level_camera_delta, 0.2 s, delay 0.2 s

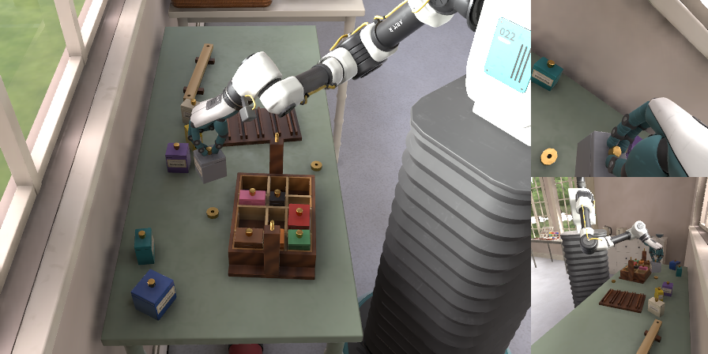R -127 869 980, -5 100 0, -100 -5 0, 7, tips 15 34 124, 24 55 125, 7 56 125, -10 42 58, -22 41 53. Base. Camera 1030, 0 70 71, 100 0 0

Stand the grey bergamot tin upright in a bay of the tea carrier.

R549500494501535500493t500507498i500498499m500496498r500500500l501500500
